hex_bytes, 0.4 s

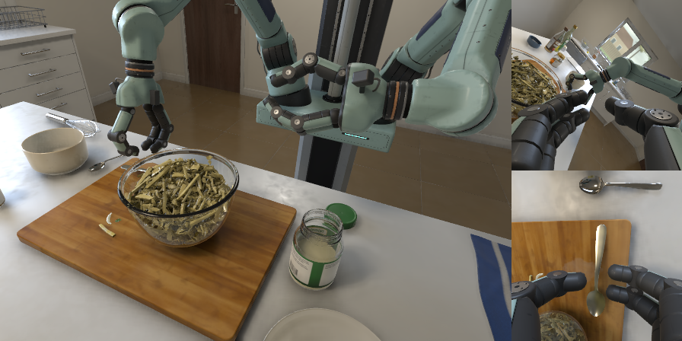R -256 377 620, -7 97 -22, 46 22 86, 26, tips 0 -25 158, 15 24 160, -15 24 160. L 51 183 522, -93 11 35, 13 -79 60, 23, tips 0 24 177, 15 -22 178, -15 -22 178. Camera 459, 3 56 83, 100 -5 0

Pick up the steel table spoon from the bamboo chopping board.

8327E697A800800800D3B800800800800800800800800800800800800800800800D79800800800800800800800800800
